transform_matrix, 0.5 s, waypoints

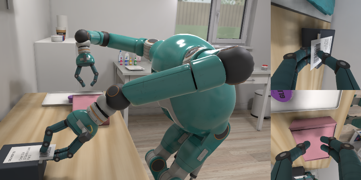R 477 -101 132, -6 35 -94, -99 8 9, 24, tips 0 -22 146, 12 19 146, -12 19 146. L 639 408 78, 79 -6 -61, 61 -5 79, 4, tips 0 12 146, 12 -10 147, -12 -10 147. Base. Camera 595 982 402, -31 -91 -27, -95 31 4
right matrix: -0.104 -0.993 -0.059 0.477 -0.935 0.077 0.346 -0.101 -0.339 0.091 -0.936 0.132; gripper: 0.024; thumb: 0.000 -0.022 0.146; index: 0.012 0.019 0.146; middle: -0.012 0.019 0.146
left matrix: 0.078 0.610 0.789 0.639 0.997 -0.047 -0.063 0.408 -0.001 0.791 -0.612 0.078; gripper: 0.004; thumb: 0.000 0.012 0.146; index: 0.012 -0.010 0.147; middle: -0.012 -0.010 0.147
base: 0.000 0.000 0.000

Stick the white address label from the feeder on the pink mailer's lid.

right matrix: -0.103 -0.993 -0.058 0.477 -0.935 0.077 0.346 -0.101 -0.339 0.090 -0.937 0.132; gripper: 0.022; thumb: 0.000 -0.020 0.146; index: 0.012 0.020 0.147; middle: -0.012 0.019 0.147
left matrix: 0.087 0.603 0.793 0.631 0.996 -0.051 -0.071 0.407 -0.003 0.796 -0.605 0.089; gripper: 0.000; thumb: 0.000 0.003 0.142; index: 0.012 -0.003 0.144; middle: -0.012 -0.004 0.144
